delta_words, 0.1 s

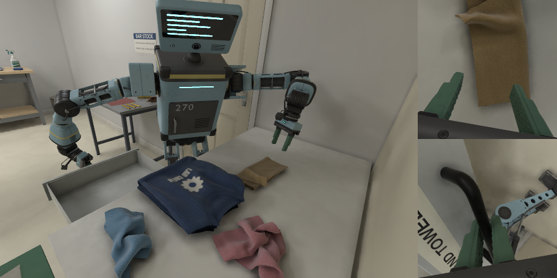R -591 659 903, 77 60 -22, -49 77 41, 12. L 334 387 785, -19 98 -6, -36 -1 93, 60. Base. Camera 1353, 2 43 90, 100 -4 0

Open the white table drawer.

R left 1 away 1 close 12 L right 0 B500500500
